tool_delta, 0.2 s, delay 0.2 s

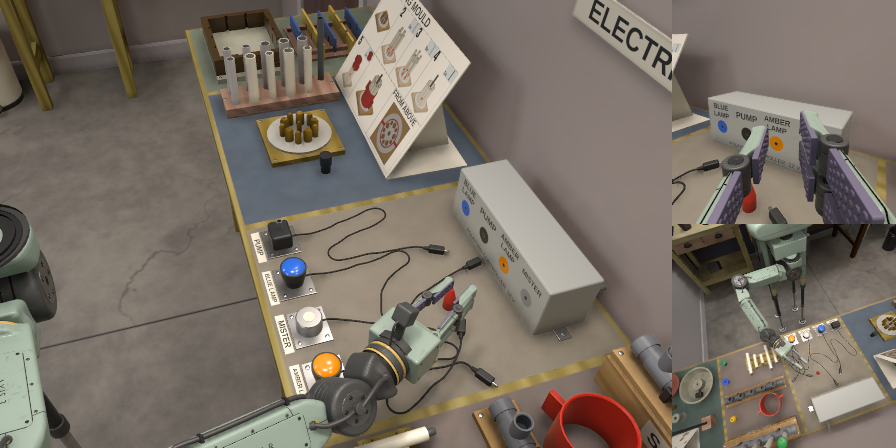R 182 691 538, 68 2 73, 73 -3 -68, 26. Base. Camera 849, 1 71 70, 100 -1 0

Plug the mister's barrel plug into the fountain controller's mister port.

R485499523526477496500 B500500500
